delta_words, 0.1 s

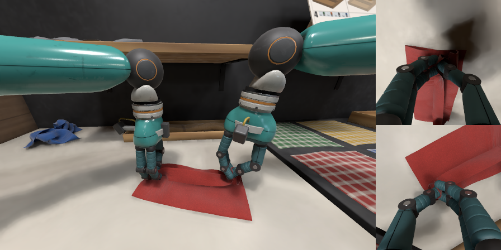R 102 204 225, -14 99 -1, -84 -12 53, 0, tips 0 -2 145, 12 2 147, -12 4 147. L -83 228 249, 0 100 -3, 17 3 98, 0, tips 0 7 146, 12 -7 148, -12 -5 147. Base. Head -5 22. Camera 249, 0 38 93, 100 0 0

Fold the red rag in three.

R right 0t500524484i500480489m500479488 L down 3 tipaway 0t500473484i500524487m500522489 B500500500
